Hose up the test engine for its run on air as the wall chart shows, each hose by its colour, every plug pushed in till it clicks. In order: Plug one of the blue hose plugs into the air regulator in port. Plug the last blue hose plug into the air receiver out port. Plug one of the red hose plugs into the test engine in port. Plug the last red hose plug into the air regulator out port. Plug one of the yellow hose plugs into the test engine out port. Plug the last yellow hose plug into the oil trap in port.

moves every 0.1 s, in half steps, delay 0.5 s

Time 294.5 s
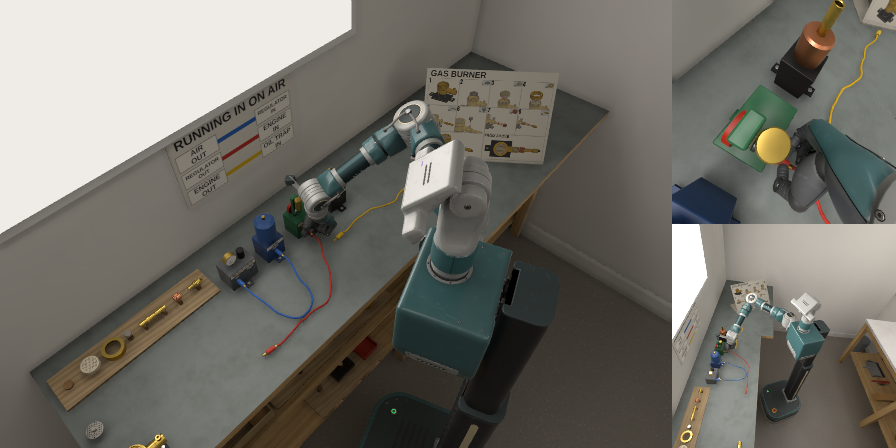C550 R470802489459589478558544569001t517535606i519556608m507545562r490543556l478542551e544708502

R498498498t503521487
R496498499
R492496502
R489496505500502500500
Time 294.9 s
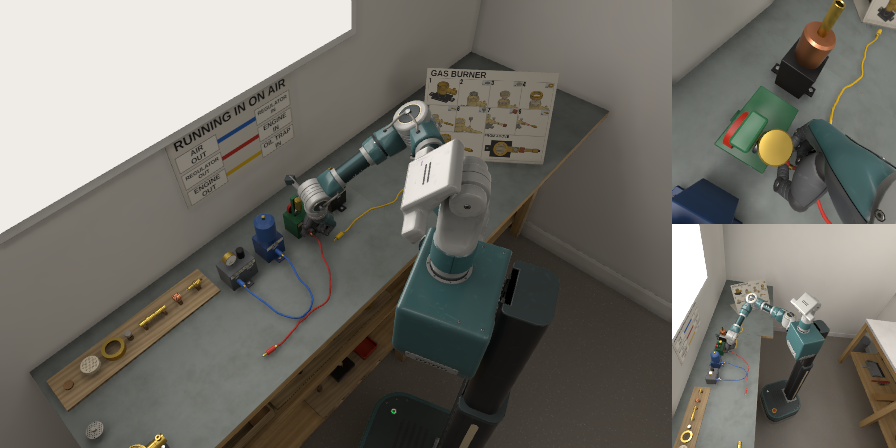C550 R470802489459588478558544569001t517535606i519556608m507545562r490543556l478542551e544708502

R485494507
R482494510
R482494510500502502500
R480494511
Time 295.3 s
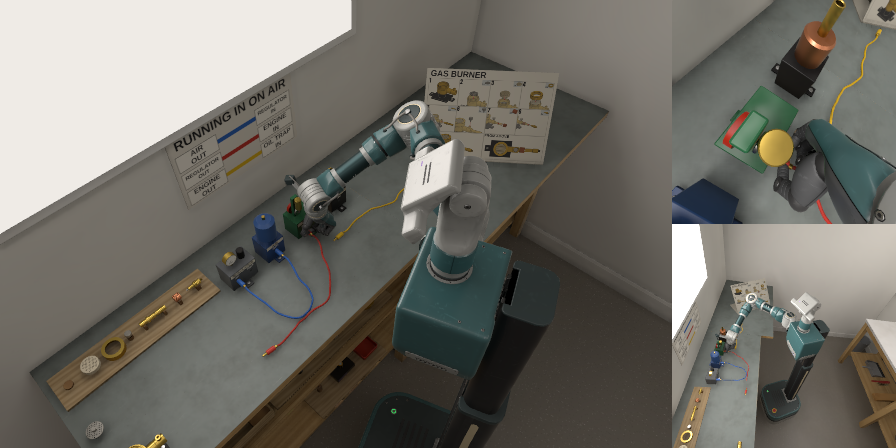C550 R470802489459589478558544569001t517535606i519556608m507545562r490543556l478542551e544709502

R480494513500502502500t505521486i505478484
R480494511500502502500
R480494511502504502500
R480494511502504502500
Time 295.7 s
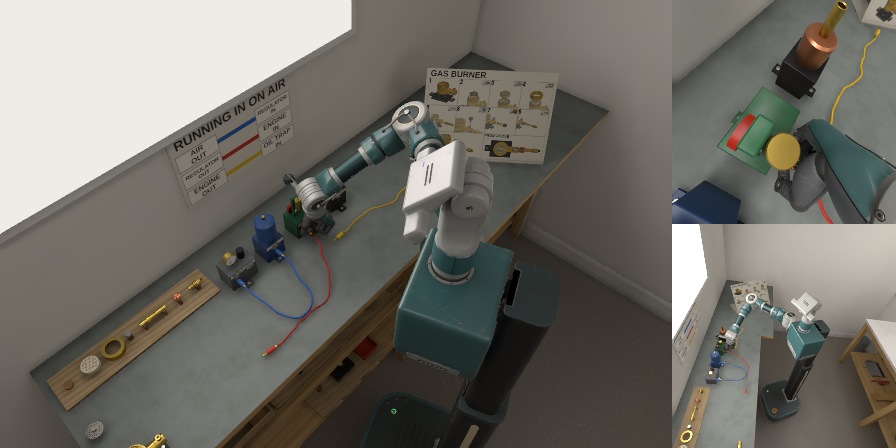C550 R469802490459589478559544567000t515535606i519556608m507545562r490543556l478542551e543709502

R480494511500504502500
R481494508500504502500
hold
hold
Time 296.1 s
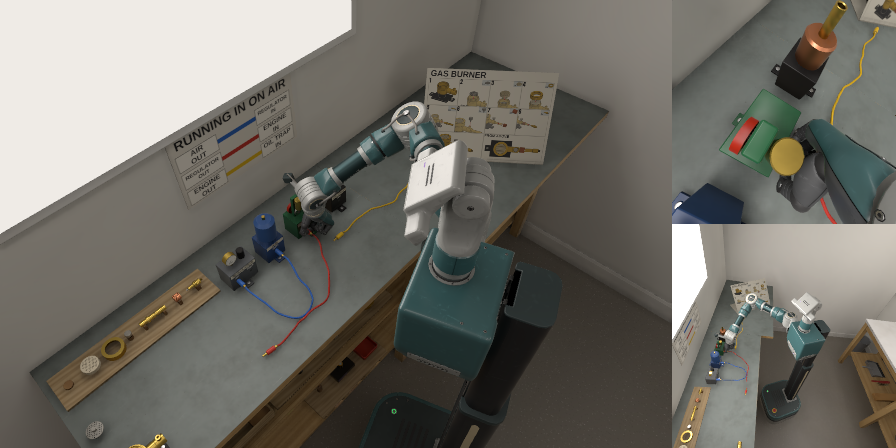C550 R469801490459589479561544566000t513536606i518557609m507545562r490543556l478542551e542709502

hold
R492496502500492502500e500494500
R500498500500486502500e509492502
R503498497500486502500
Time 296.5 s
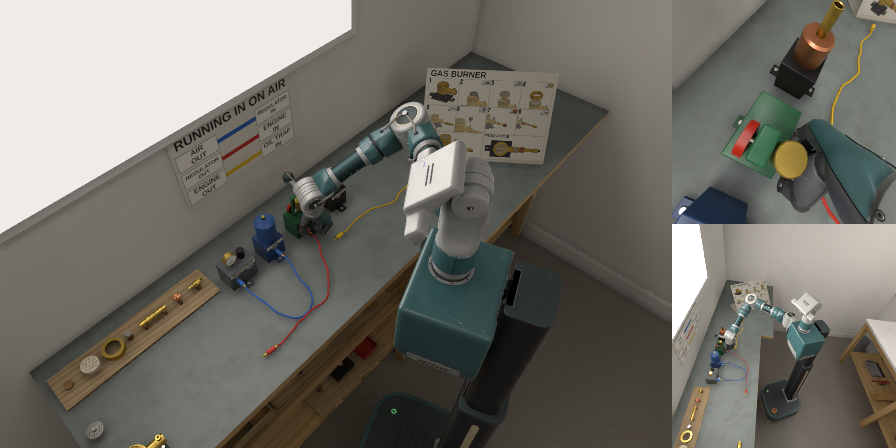C550 R468802491458589481563544564000t513536606i518557609m507545562r490543556l478542551e541709502

R503498497500490500500
R503498497
R503498497
R503498495500498500500
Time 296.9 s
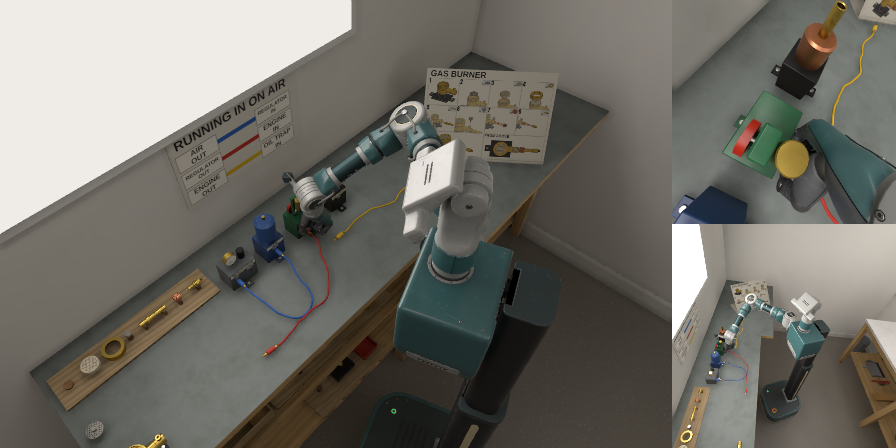C550 R468802491458588479560544567000t514536606i518557609m507545562r490543556l478542551e542708502

hold
hold
hold
Rt503517490i504483488
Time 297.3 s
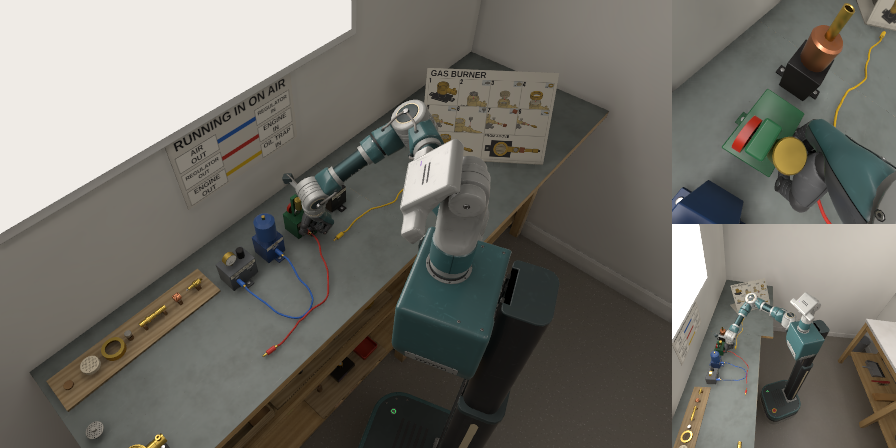C550 R468802490459588477557544569000t516536606i519556609m507545562r490543556l478542551e543708502

R503498497t501506497i501493497
Rt500499500i500501500
Rt500499500
Rt500498500i500502500
Rt500498500i500502500
Rt500494501i499507499m500499502r500499501l500499501
Rt500492500i499508499m500499505r500498504l501498503
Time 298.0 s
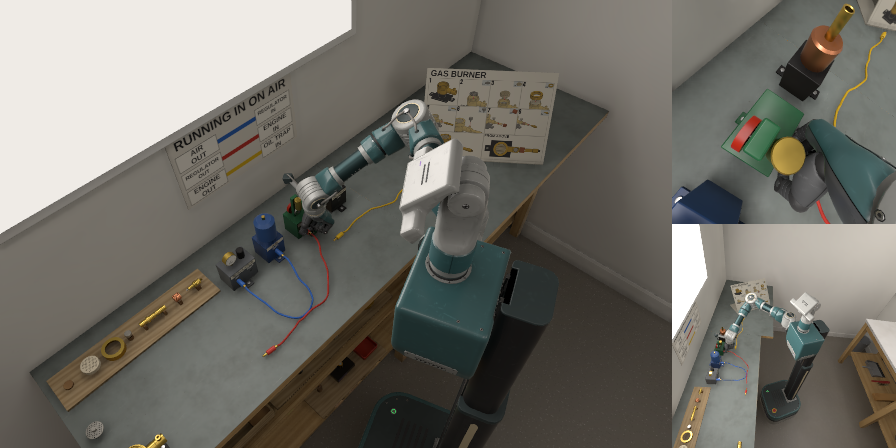C550 R469802490459588477556544570001t516534607i518557609m507545562r490543556l478542551e544708502

Rt500495500i499506499m500500506r500499503l500498505
Rt501500499m500500506r500499507
Rm500500506l500500502
Rm500499505r500499505l501500502
R502498498r500500502
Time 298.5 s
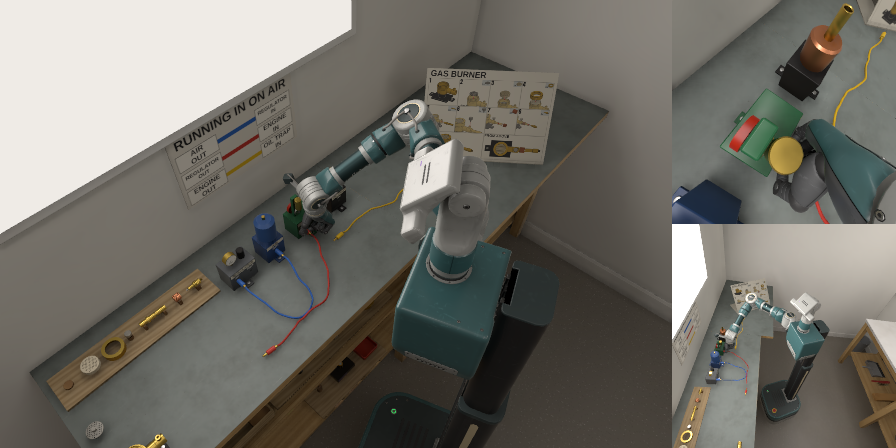C550 R469802490459588477556544570009t516530607i518562609m507545564r490542557l478541552e544708502

R502496498l500500502
R504492499r500500501l500500502
R513478501
R523462503502498500500
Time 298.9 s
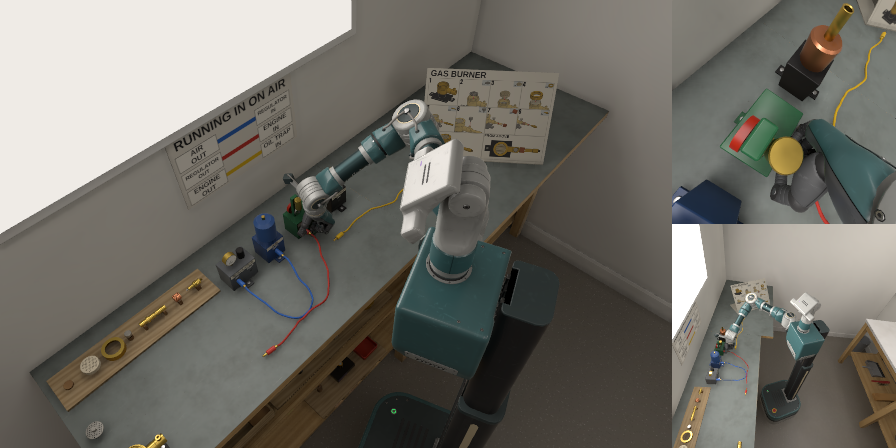C550 R469802490459588477556544570012t517528606i517567608m507544572r490540564l478539556e544708502

R534448496506494499500
R538446487512490497500
R532454480517482494500
R525466476523476491500
